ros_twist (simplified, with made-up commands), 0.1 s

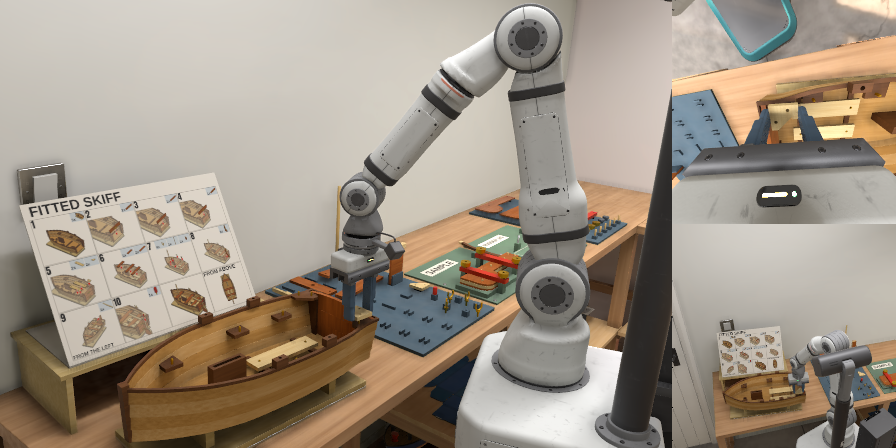R 391 21 171, -1 -1 -100, 42 91 -1, 39. Camera 46 1097 698, 33 -89 -30, -93 -36 4

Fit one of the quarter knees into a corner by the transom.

twist: {linear: {x: -0.001, y: 0.003, z: -0.022}, angular: {x: 0.00, y: 0.00, z: 0.00}}
gripper: {position: 0.029}
